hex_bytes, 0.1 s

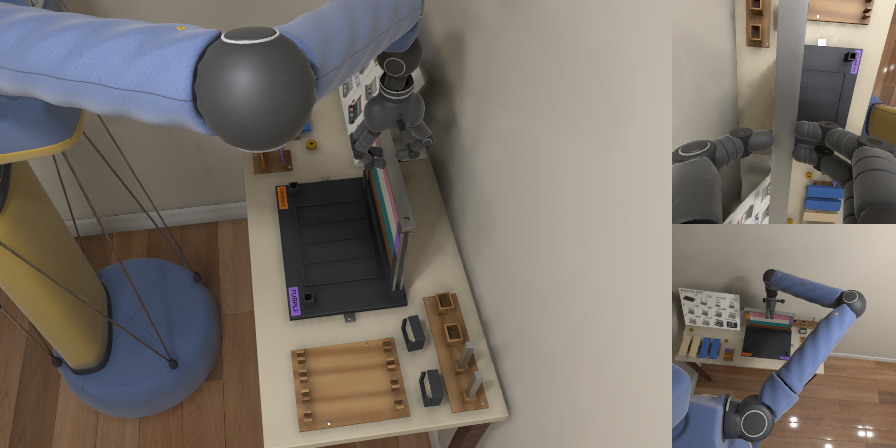R 109 924 822, 1 100 0, -99 1 -15, 20, tips 0 -23 158, 15 20 160, -15 20 160. Base. Camera 2066, 0 81 58, 100 0 0

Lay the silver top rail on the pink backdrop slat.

8007FC81F800800800F68800800800800800800800800800800800800
